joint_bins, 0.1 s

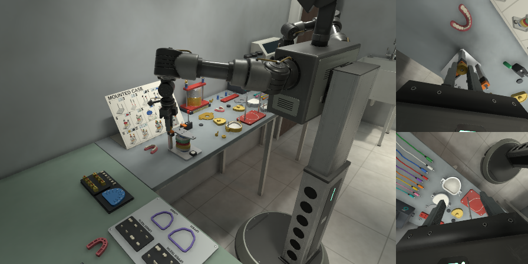R joints 123 53 -123 123 -75 13 98, 435 -368 251, 0 0 -100, -85 53 0, 81. L joints 106 54 -126 97 -66 7 -14, 502 446 140, -1 0 -100, 57 -82 0, 24. Torso joints 833. Base. Camera -458 1040 755, 67 -55 -50, -63 -78 0

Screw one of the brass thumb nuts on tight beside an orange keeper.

128 128 128 128 128 128 128 188 129 129 126 129 131 128 87 0 128 128 128 128
